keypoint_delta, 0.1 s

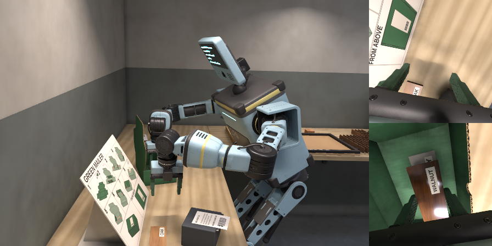R -117 577 1384, 0 100 4, 95 -1 31, 55. L -55 526 1011, -3 98 17, 99 1 16, 85. Base. Camera 631, 1 25 97, 100 -3 0

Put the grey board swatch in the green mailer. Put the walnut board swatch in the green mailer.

R500523500484499495513501504 L494502442503500490501500499 B500500500
